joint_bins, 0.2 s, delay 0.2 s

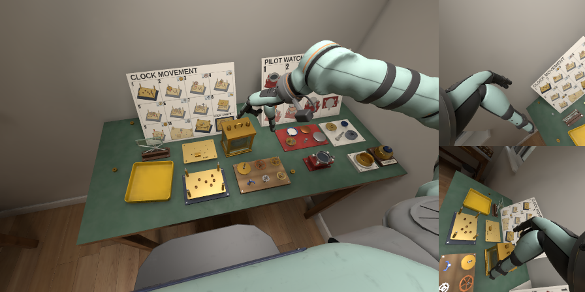R joints 47 75 -37 131 102 -74 36, 378 -181 299, 0 0 -100, 64 77 0, 60, tips 13 -10 103, 13 89 104, 5 36 63. L joints 111 62 -69 82 121 -107 79, 535 193 565, 0 0 -100, -100 0 0, 81, tips 13 10 103, 18 -89 104, 3 -90 105. Torso joints 380. Base. Head -12 53. Camera 74 -16 652, 57 -12 -81, -21 -98 0

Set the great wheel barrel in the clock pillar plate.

106 117 123 122 99 144 116 107 128 135 121 128 121 121 128 128 128 128 128 128 128 128 128 128 255 128 128 128 128 128 128 128 128 128 128 128 128 128 128 128
